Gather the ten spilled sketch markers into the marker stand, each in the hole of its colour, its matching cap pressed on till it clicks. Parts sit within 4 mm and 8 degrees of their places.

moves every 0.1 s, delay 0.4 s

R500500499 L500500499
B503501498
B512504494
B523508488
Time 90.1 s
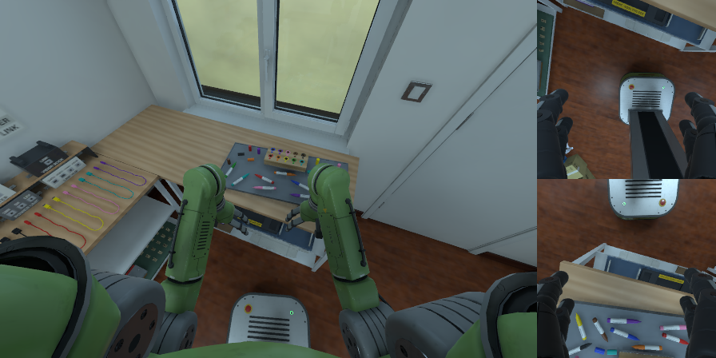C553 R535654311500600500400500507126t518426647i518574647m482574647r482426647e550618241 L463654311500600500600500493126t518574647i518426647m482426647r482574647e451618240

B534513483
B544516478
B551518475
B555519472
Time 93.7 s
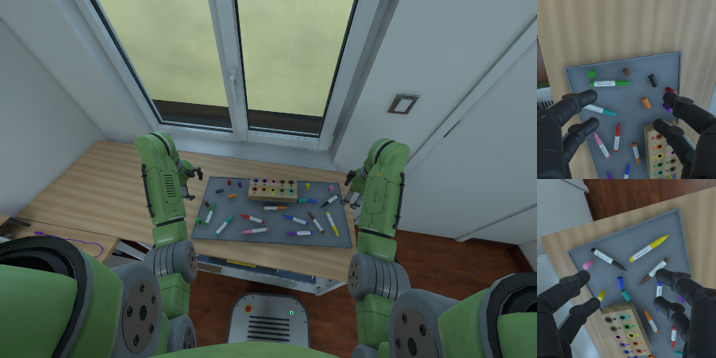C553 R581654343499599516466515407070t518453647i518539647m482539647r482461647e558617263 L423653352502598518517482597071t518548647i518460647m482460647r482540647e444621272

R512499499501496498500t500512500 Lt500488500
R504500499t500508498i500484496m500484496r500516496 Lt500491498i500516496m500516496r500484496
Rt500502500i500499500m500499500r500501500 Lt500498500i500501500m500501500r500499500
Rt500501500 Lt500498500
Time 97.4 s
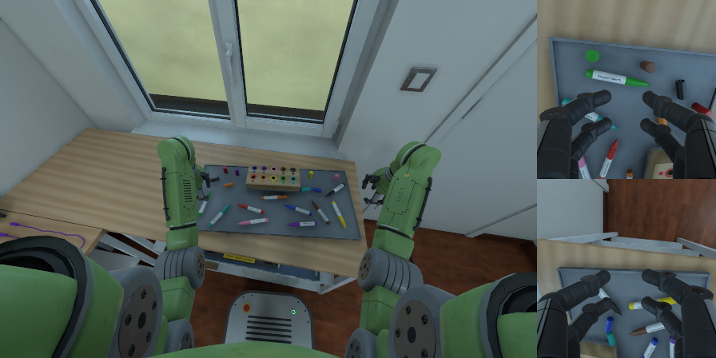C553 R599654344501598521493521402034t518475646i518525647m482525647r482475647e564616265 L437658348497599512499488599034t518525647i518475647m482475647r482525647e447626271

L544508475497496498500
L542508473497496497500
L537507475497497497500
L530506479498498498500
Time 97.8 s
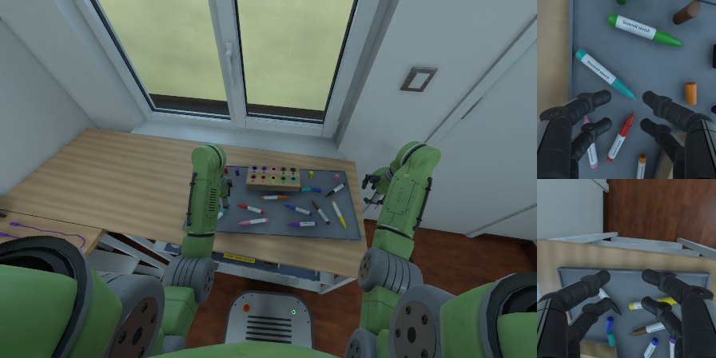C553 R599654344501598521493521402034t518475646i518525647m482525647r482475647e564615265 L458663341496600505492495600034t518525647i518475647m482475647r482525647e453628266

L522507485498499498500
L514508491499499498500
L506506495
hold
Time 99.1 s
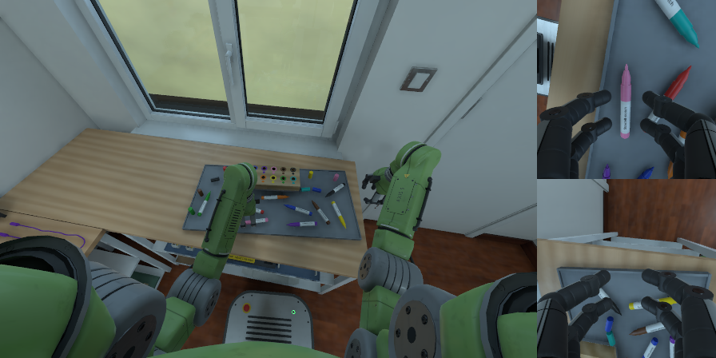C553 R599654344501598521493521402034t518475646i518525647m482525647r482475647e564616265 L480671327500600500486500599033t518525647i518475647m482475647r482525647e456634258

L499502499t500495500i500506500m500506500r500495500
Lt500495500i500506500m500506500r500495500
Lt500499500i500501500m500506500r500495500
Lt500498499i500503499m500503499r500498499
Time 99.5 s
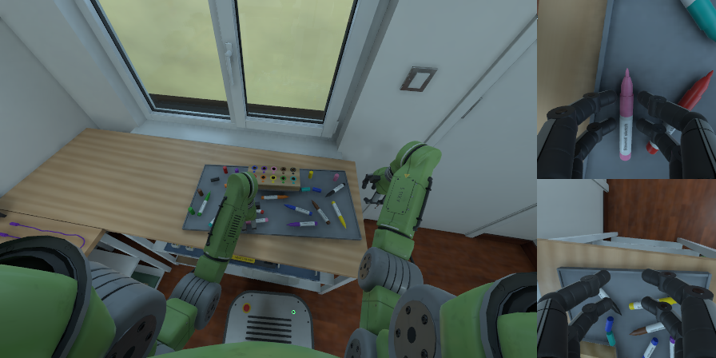C553 R599654344501598521493521402034t518475646i518525647m482525647r482475647e564615265 L480680326500600500486500599018t518517647i518483647m482483647r482518647e456638256

Lt500492496i500513494m500512494r500489495
Lt500486494i500522490m500521490r500481491
L500499500t500482492i500526487m500526487r500475488
L500493499m500524488r500476488
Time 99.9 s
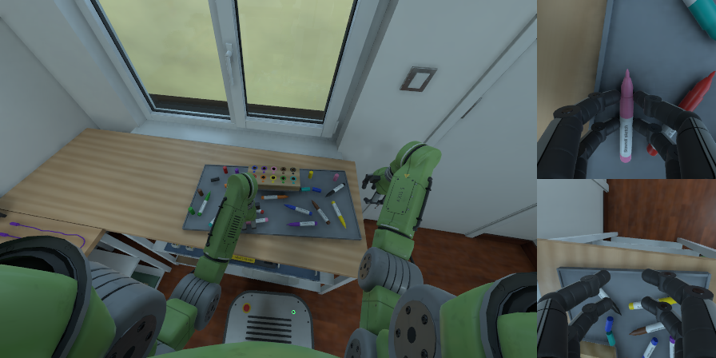C553 R599654344501598521493521402034t518475646i518525647m482525647r482475647e564615266 L480680327500600500486500599013t518515647i518485648m482486648r482515647e456638256

L501486501501501501500
L505480510505506507500
L510475522511512514500
L516473532516516522500
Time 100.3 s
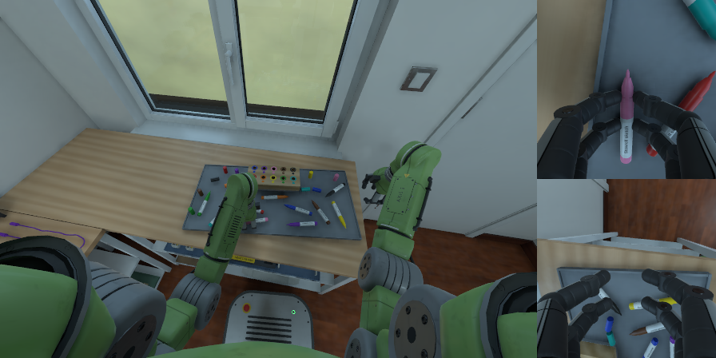C553 R599654344501598521493521402034t518475646i518525647m482525647r482475647e564615265 L480680327500600500486500599009t518513646i518487646m482488646r482513646e456638256

L520474537520519526500
L521475539521521528500
L521474539521521529500
L521474539521521530500
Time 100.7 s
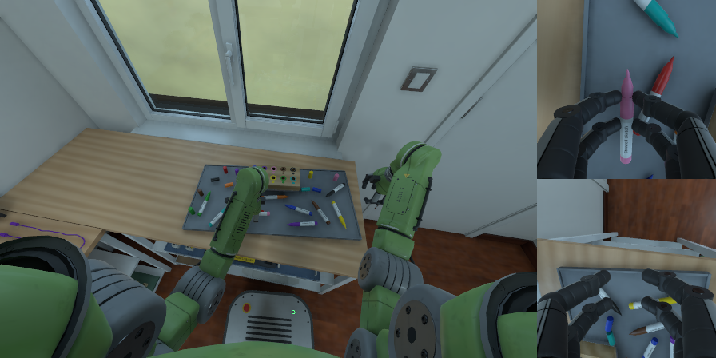C553 R599654344501598521493521402034t518475646i518525647m482525647r482475647e565615266 L483671334486598512499488599009t518513646i518487646m482488646r482513646e459634260

L520475539521521530500
L521478539520521530500
L521482538520521530500
L519489538519521531500
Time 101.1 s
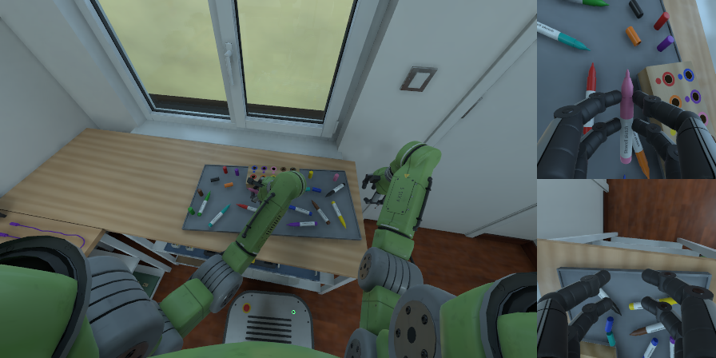C553 R598654344501598521493521402034t518475646i518525647m482525647r482475647e564615265 L491660352457577547537468587009t518513646i518487646m482488646r482513646e468632265

L517495538517521532500
L515499535514519529500
L512502531511517524500
L507505524507512516500
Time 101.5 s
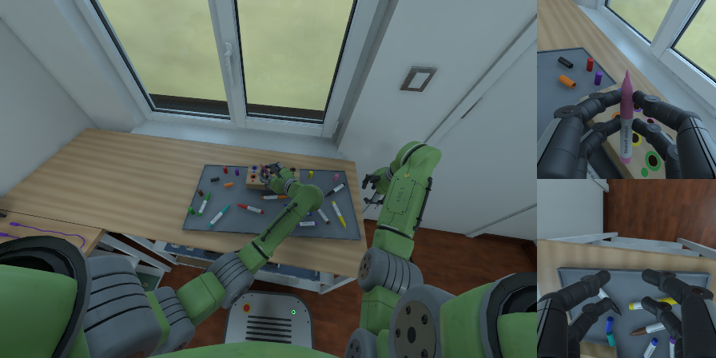C553 R598654344501598521493521402034t518475646i518525647m482525647r482475647e564615265 L500650369450537578574472561009t518513646i518487646m482488646r482513646e475634267

L502507518503508509500
L499504510501504504500
hold
hold
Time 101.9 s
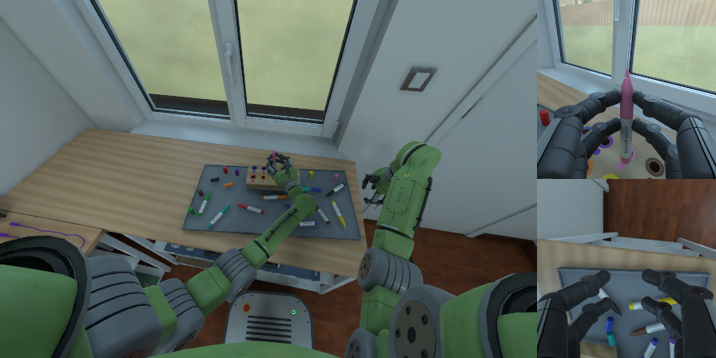C553 R598654344501598521493521402034t518475646i518525647m482525647r482475647e564615265 L507649384464504593593497537009t518513646i518487646m482488646r482513646e477636270

hold
hold
hold
L498500499
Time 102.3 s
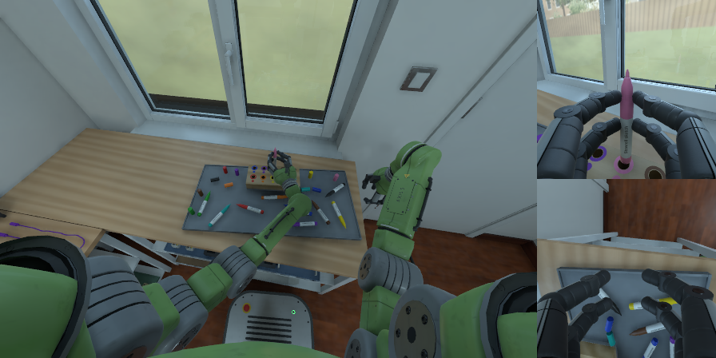C553 R598654344501598521493521402034t518475646i518525647m482525647r482475647e564615265 L507650388468500595595502532009t518513646i518487646m482488646r482513646e477637272

hold
L498499499
hold
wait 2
L498502500501500500500
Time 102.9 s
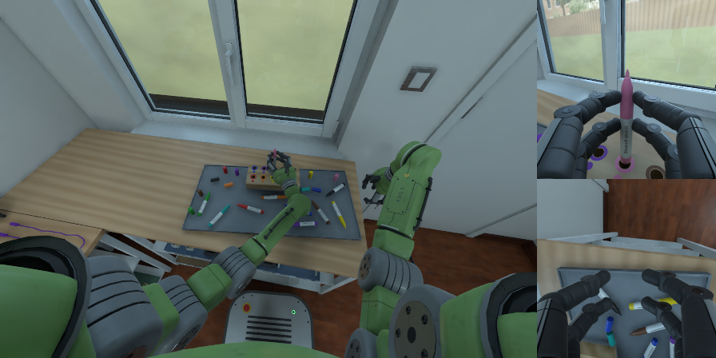C553 R598654344501598521493521402034t518475646i518525647m482525647r482475647e564615265 L507650388468501595595502532009t518513646i518487646m482488646r482513646e476637272

L497506500
L498510500501500499500
L499511499
L499515499
L499518499
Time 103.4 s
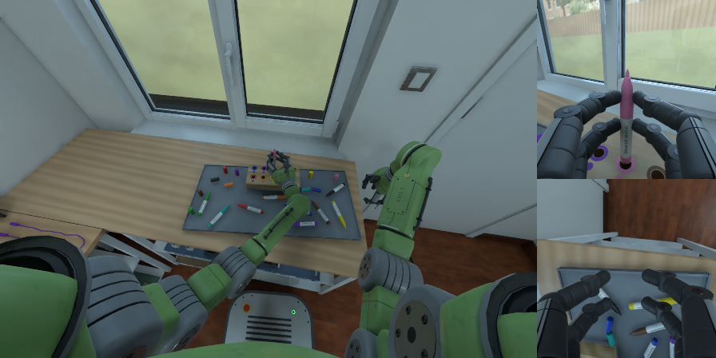C553 R598654344501598521493521402034t518475646i518525647m482525647r482475647e564615265 L507651388468500595595501532009t518513646i518487646m482488646r482513646e476637272

L499515499
L499512499
L499506499
hold
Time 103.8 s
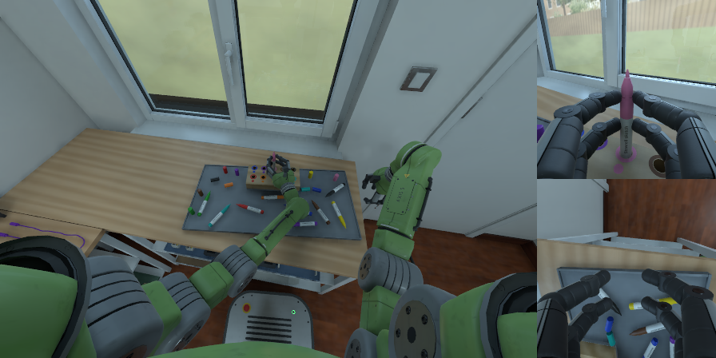C553 R598654344501598521493521402034t518475646i518525647m482525647r482475647e564615265 L506657389468499595595500532009t518513646i518487646m482488646r482513646e477637273

hold
L499500499t500487494i500519491m500518492r500482492
Lt500496499i500507498m500506498r500494498
Lt500501500i500499500m500499500r500501500
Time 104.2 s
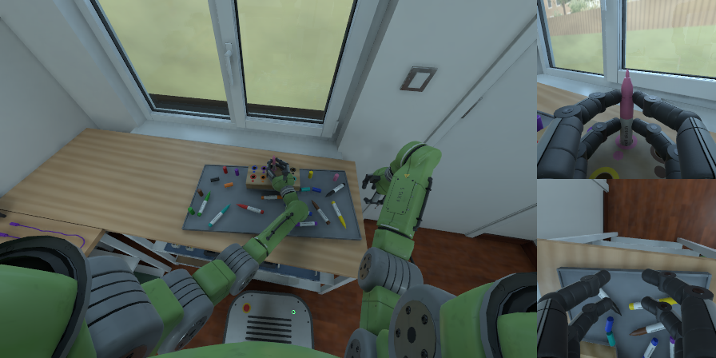C553 R598654344501598521493521402034t518475646i518525647m482525647r482475647e564615265 L506661388468499595595500532009t518513646i518487646m482488646r482513646e478638274

L500498497t500501500i500499500m500499500r500501500
L503497489t500502500i500498500m500498500r500502500
L506496480499500500500t500502500i500498500m500498500r500502500
L513495473493499497500t500505500i500494500m500494500r500505500
L521493468486497493500t500509500i500490500m500490500r500509500
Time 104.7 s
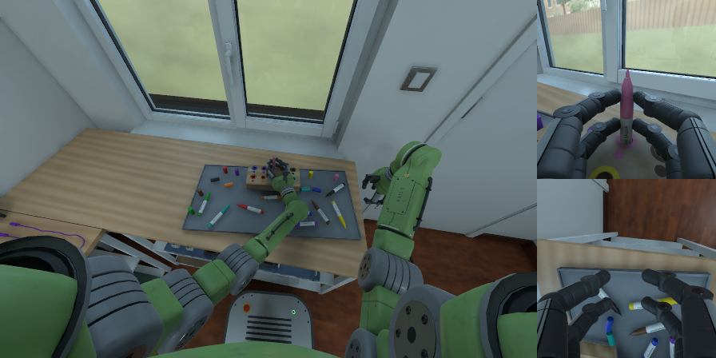C553 R598654344501598521493521402034t518475646i518525647m482525647r482475647e564615265 L506662388468500595595501532013t518515647i518486647m482486647r482515647e478638274

L528494466476496488500t500508500
L533496466468495484500r500506500
L537498466465495482500m500497500
L540499466464495482500t500501500
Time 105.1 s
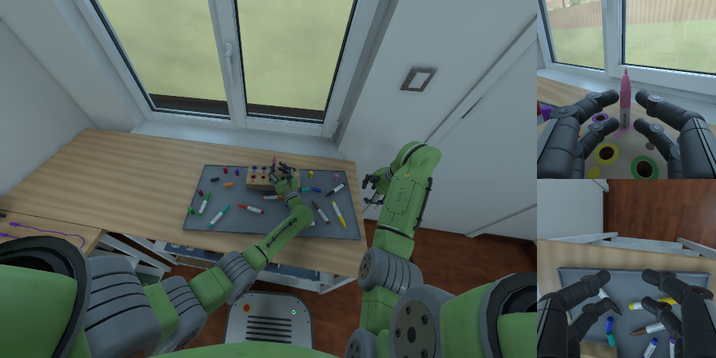C553 R599654344501598521493521402034t518475646i518525647m482525647r482475647e564615265 L511660379467507594594500533020t518518647i518482647m482483647r482518647e477639269

L540501467464496483500
L540502468464496483500
L538505470463495482500
L535505473463494482500
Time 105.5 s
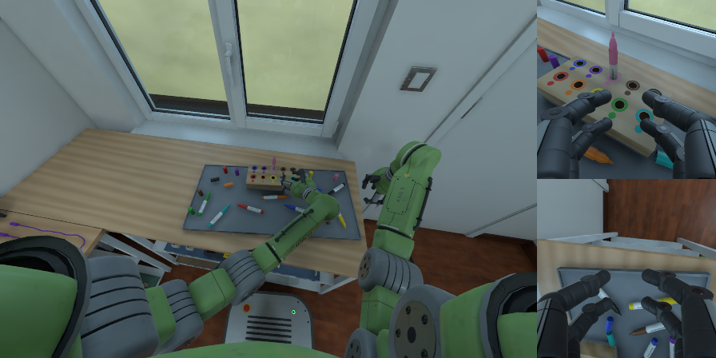C553 R598654344501598521493521402034t518475646i518525647m482525647r482475647e564615265 L525661365468554578591495540034t518525647i518475647m482475647r482525647e483632268

L528506478467495483500
L521507484472496486500
L514509489481497490500
L509509492489498494500
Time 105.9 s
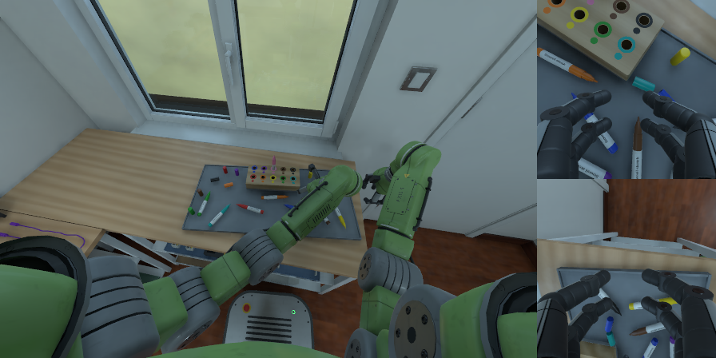C553 R598654344501598521493521402034t518475646i518525647m482525647r482475647e564615265 L543664350483591537587496549034t518525647i518475647m482475647r482525647e493619277

L504507495495499497500
hold
hold
hold
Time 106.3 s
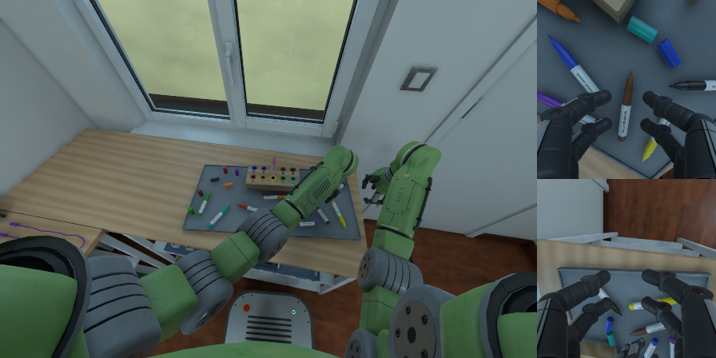C553 R598654344501598521493521402034t518475646i518525647m482525647r482475647e564615265 L552668343498600503584500554034t518525647i518475647m482475647r482525647e497611287

L499513499t500495500i500506500m500506500r500495500
L499525498500501499500
L499526498t500495500i500506500r500495500
L499518500t500495500i500506500m500506500r500495500
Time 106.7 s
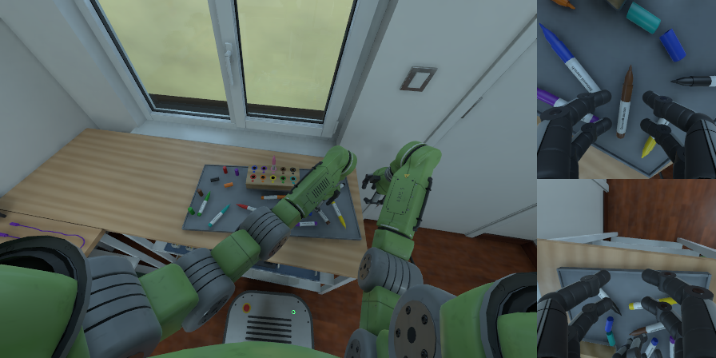C553 R598654344501598521493521402034t518475646i518525647m482525647r482475647e564615265 L553669342500600500584500554034t518525647i518475647m482475647r482525647e497611288

L499511500500500500500t500495500i500506500m500506500r500495500
L499505499t500495500i500506500m500506500r500495500
Lt500495500i500506500m500506500r500495500
Lt500494500i500507500m500506500r500495500
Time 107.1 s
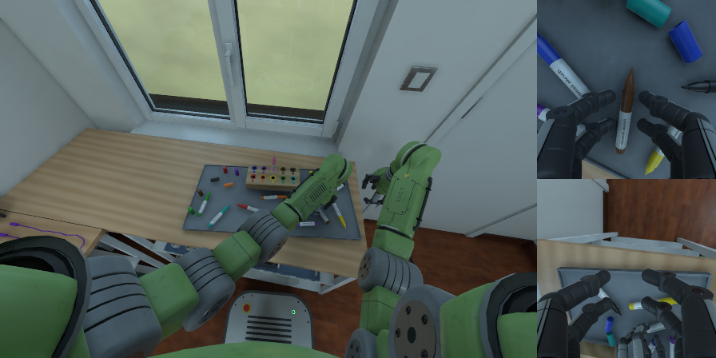C553 R598654344501598521493521402034t518475646i518525647m482525647r482475647e564615265 L553678342500600500584500554023t518520647i518481647m482480647r482521647e497615288

Lt500497500i500507499m500506499r500495500
Lt500496498i500508497m500507497r500494498
Lt500490495i500518492m500516492r500485493
Lt500484491i500526486m500524487r500477488
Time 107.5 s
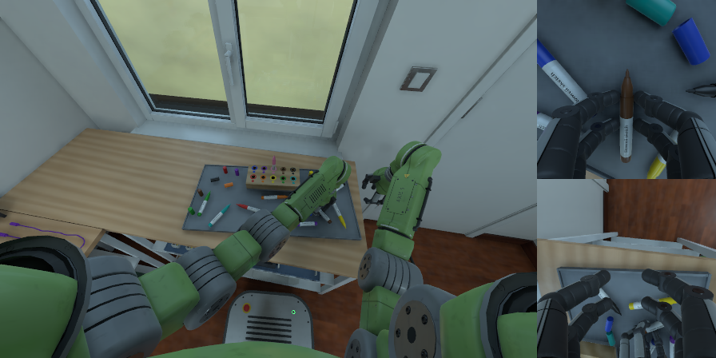C553 R598654344501598521493521402034t518475646i518525647m482525647r482475647e564615265 L553680342500600500584500554013t518515647i518485648m482486647r482515647e497615288

L499500499t500483491i500526486m500525487r500476487
L499494499t500483492i500525487r500476488
L498486501501500500500m500524488
L493478510509501502500r500477489
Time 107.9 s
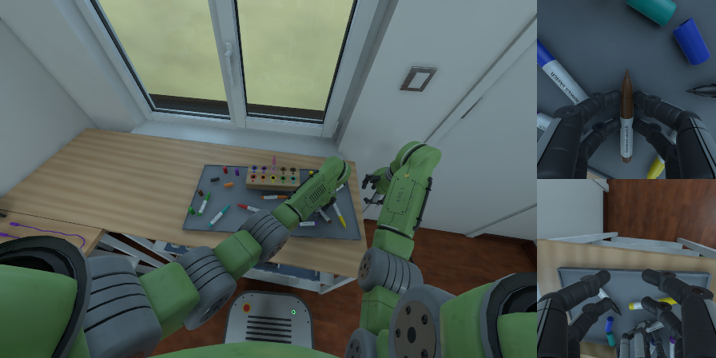C553 R598654344501598521493521402034t518475646i518525647m482525647r482475647e564615265 L553680342500600500584500554010t518513647i518487647m482487647r482514647e497615288

L486472520518503505500
L480469527526504509500
L476468532532504511500
L474469534534505512500
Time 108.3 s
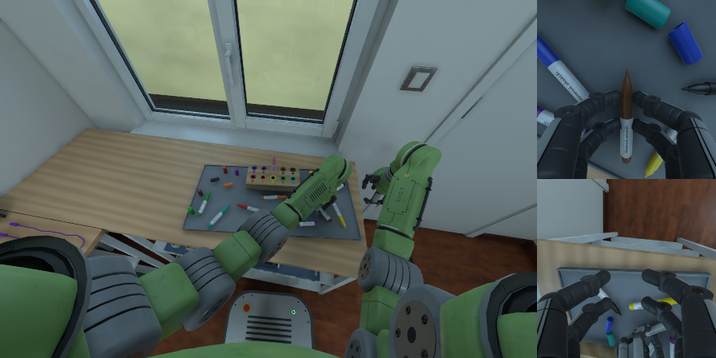C553 R598654344501598521493521402034t518475646i518525647m482525647r482475647e564615265 L553677343500600502584499554009t518513646i518487647m482488646r482513646e497615288

L473470535534506512500
L471472535535506513500
L468474535537507514500
L467483533540509516500
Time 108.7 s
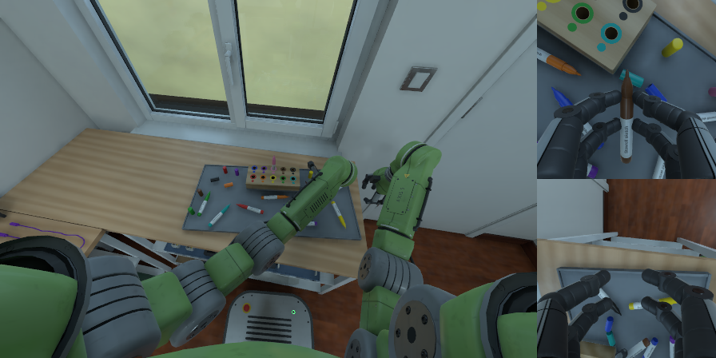C553 R598654344501598521493521402034t518475646i518525647m482525647r482475647e564615265 L542662359487588547589489544009t518513646i518487647m482488646r482513646e493620280

L467491531540510517500
L470498526536512516500
L474500521530512514500
L481504516520510510500
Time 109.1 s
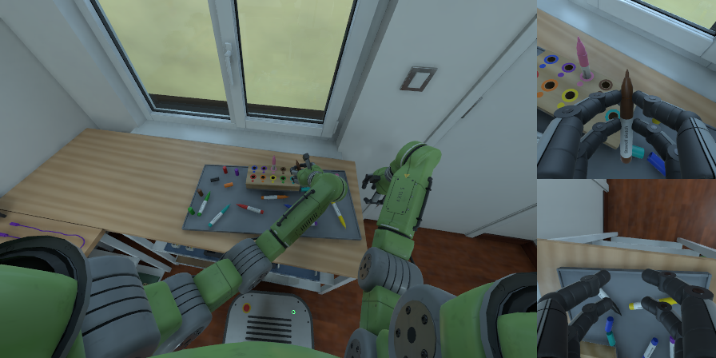C553 R598654344501598521493521402034t518475646i518525647m482525647r482475647e564615265 L529651375481548585595488528009t518513646i518487647m482488646r482513646e483631272

L488505513512507506500
L493504508507504503500
L497501502
hold
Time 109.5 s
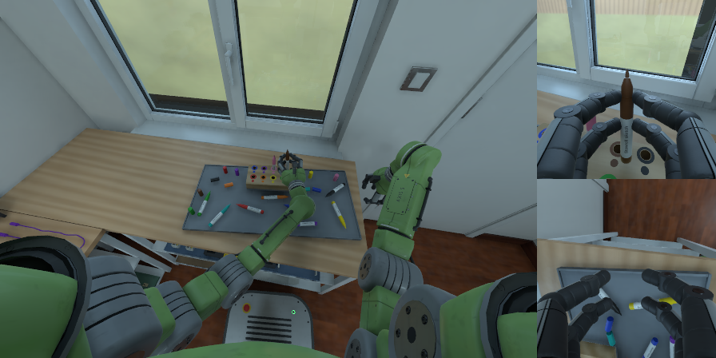C553 R599654344501598521493521402034t518475646i518525647m482525647r482475647e564615265 L519649385490506599599499510009t518513646i518487647m482488646r482513646e473640267

hold
L499502499
L499506499499499499500
L499509499
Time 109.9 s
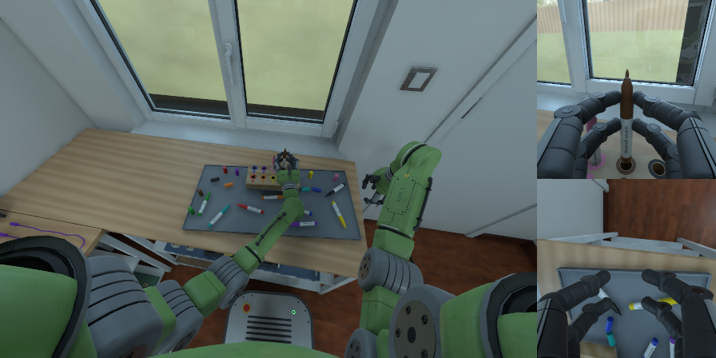C553 R599654344501598521493521402034t518475646i518525647m482525647r482475647e564615265 L518650388493500600600502507009t518513646i518487647m482488646r482513646e471641267

L499511499500500500500
L499515499
L499518499
L499516499
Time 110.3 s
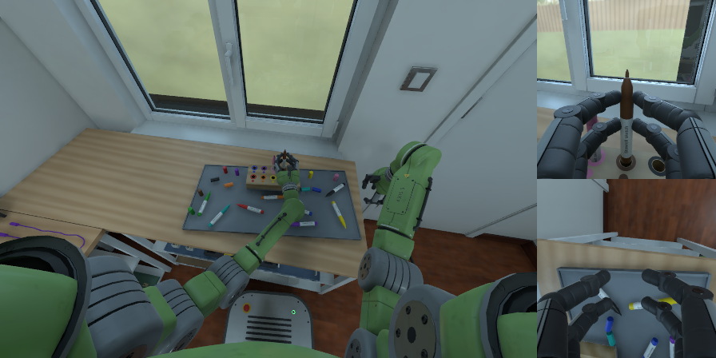C553 R599654344501598521493521402034t518475646i518525647m482525647r482475647e564615265 L518652388493501600600501507009t518513646i518487647m482488646r482513646e472641267

L499512499
L499506499
hold
hold
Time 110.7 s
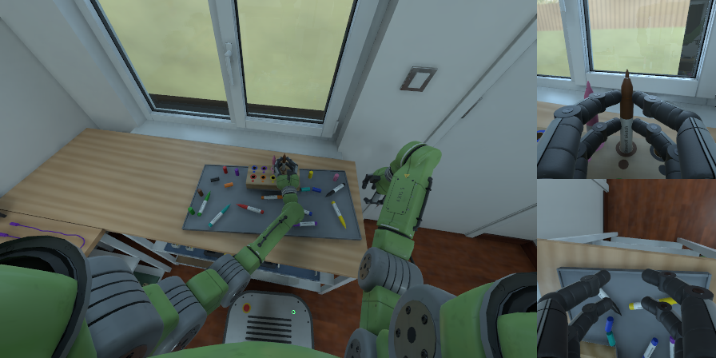C553 R599654344501598521493521402034t518475646i518525647m482525647r482475647e564615265 L518659388493500600600501507009t518513646i518487647m482488646r482513646e472642268

L499500499t500492497i500513495m500513495r500488495
Lt500501500i500501500m500501500r500499500
Li500499500m500499500r500501500
L500499497t500501500i500498500m500498500r500501500
L500498489t500501499i500498499m500498499r500501499
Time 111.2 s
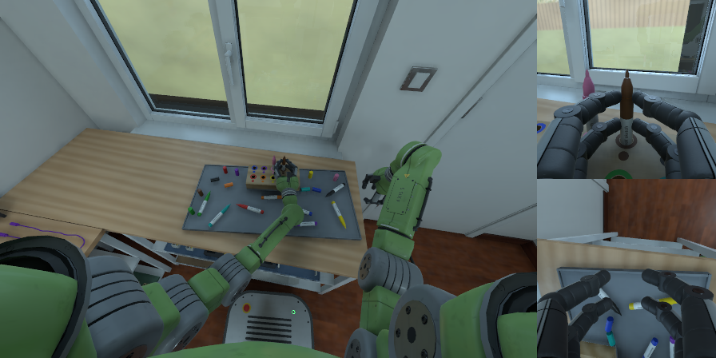C553 R598654344501598521493521402034t518475646i518525647m482525647r482475647e564615265 L518661387493500600600501507009t518513646i518487647m482488646r482513646e473642269

L500496479499499499500t500502499i500498499m500498499r500502499
L502493471493495494500t500509500i500491500m500491500r500508500
L505492466485489488500t500509500i500490500m500490500r500509500
L507493466476484482500t500507501r500508501
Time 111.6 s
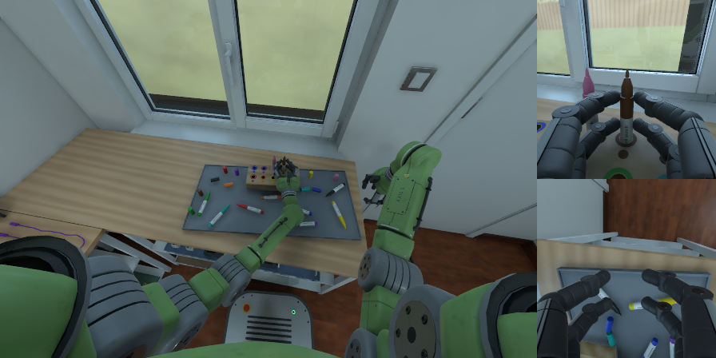C553 R598654344501598521493521402034t518475646i518525647m482525647r482475647e564615265 L518662387493500600600501507014t518515646i518485647m482485647r482516647e473642268

L509497467470480478500
L510499468468479476500
L510500468467478476500t500501500
L509501469466478476500
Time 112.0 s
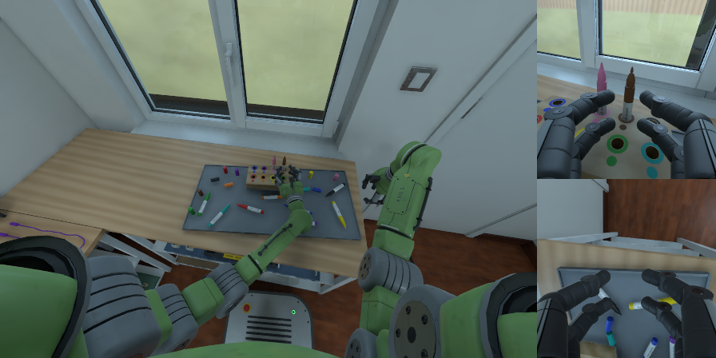C553 R599654344501598521493521402034t518475646i518525647m482525647r482475647e564615265 L519660374483517597598491518030t518523646i518477647m482478646r482522646e471642263

L508502470466478475500
L507504473466478475500
L506505476467478476500
L504506481471480479500
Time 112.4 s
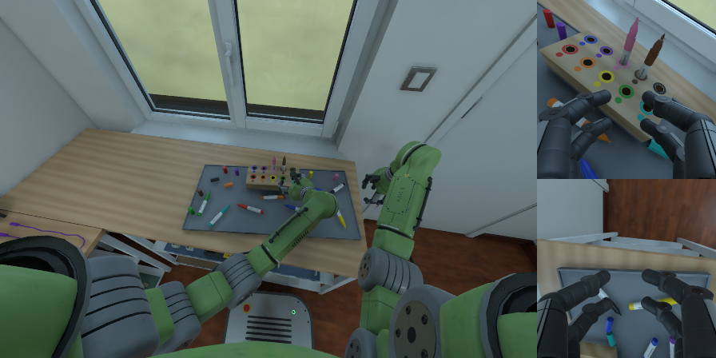C553 R598654344501598521493521402034t518475646i518525647m482525647r482475647e564615265 L523662358472570565578477559034t518525647i518475646m482475646r482525647e482632269

L502507486475484482500
L501509489482488487500
L501510492489492492500
L500507495494496496500
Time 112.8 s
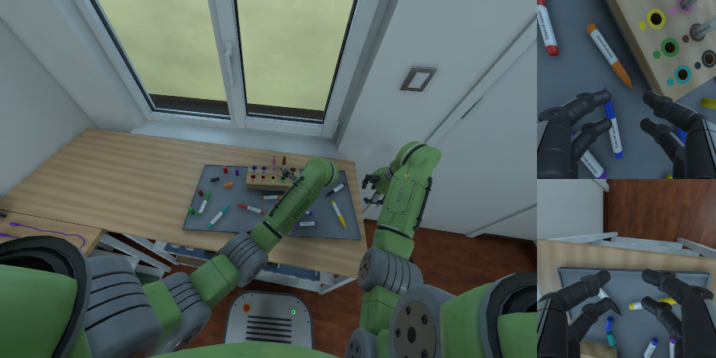C553 R598654344501598521493521402034t518475646i518525647m482525647r482475647e564615265 L526664347485596524552486585035t518525646i518475646m482475646r482525647e484625277

L499502498498499498500
hold
hold
L499513500t500497500i500502500m500502500r500497500
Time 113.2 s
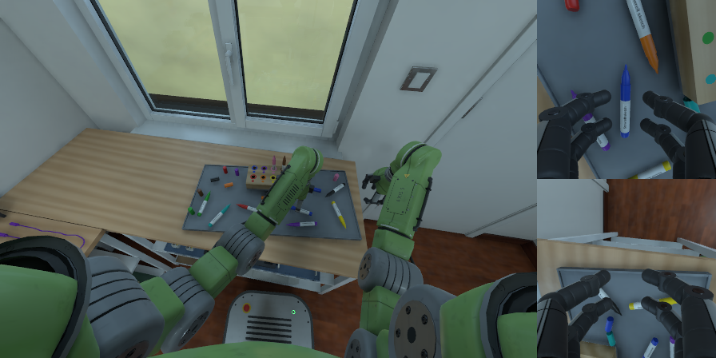C553 R598654344501598521493521402034t518475646i518525647m482525647r482475647e564615265 L528669342500600501537500593035t518525646i518475646m482475646r482525647e482624283

L499526500t500495500i500505500m500504500r500495500
L498526500m500504500r500495500
L499518500501500500500t500495500i500505500m500504500r500495500
L499511499t500495500i500505500m500504500r500495500
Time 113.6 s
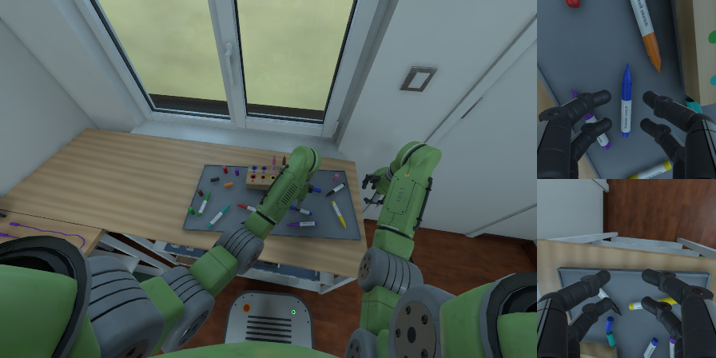C553 R598654344501598521493521402034t518475646i518525647m482525647r482475647e564615265 L528670343501600500537500593035t518525646i518475646m482475646r482525647e482624283

L499505499t500495500i500505500m500504500r500495500
L499501499t500495500i500505500m500504500r500495500
Lt500495500i500505500m500504500r500495500
Lt500495500i500505500m500504500r500494500
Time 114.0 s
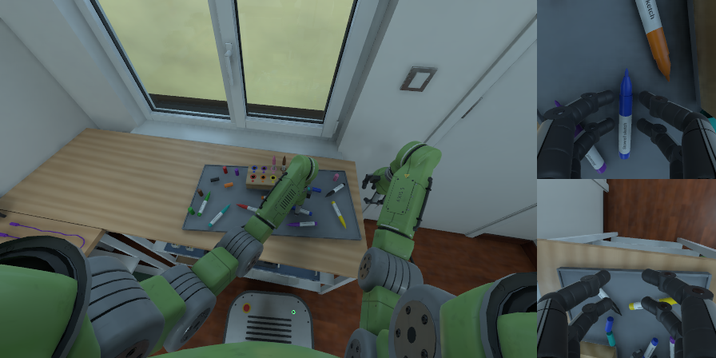C553 R598654344501598521493521402034t518475646i518525647m482525647r482475647e564615265 L528680343500600500537500593024t518519646i518480646m482479646r482520647e481628282

Lt500501500i500501500m500504500r500494500
Lt500501500m500501501r500494500
Lt500493497i500510496m500508497r500491496
L499500499t500486494i500519492m500517492r500482491
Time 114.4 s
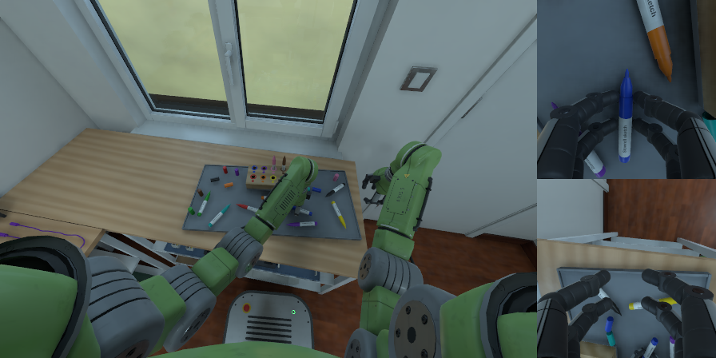C553 R598654344501598521493521402034t518475646i518525647m482525647r482475647e564615265 L528680343500600500537500593013t518514647i518484647m482484646r482515647e481629282

L499495498t500481491i500526487m500525487r500474485
L498486499500501501500t500483492i500525488m500524488r500476487
L494474504503502503500
L490465509507504507500m500523489r500477488
